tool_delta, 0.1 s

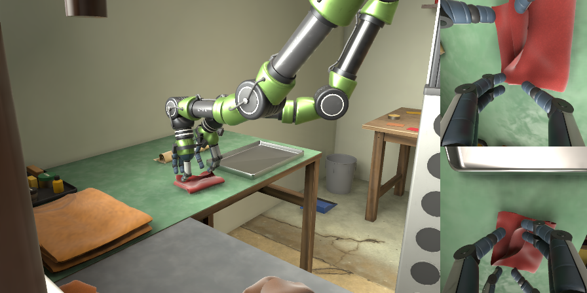R -54 486 1304, -3 100 2, 81 3 -59, 26, tips 0 -22 145, 12 21 147, -12 21 147. L -138 486 1231, -16 93 33, 41 37 -84, 26, tips 0 22 145, 12 -21 146, -12 -21 146. Base. Camera 534, 0 30 95, 100 1 0

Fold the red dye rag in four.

R502495494500500500501t500499500i500500500m500501500 L499494496502500500501t500501500i500499500m500500500 B500500500
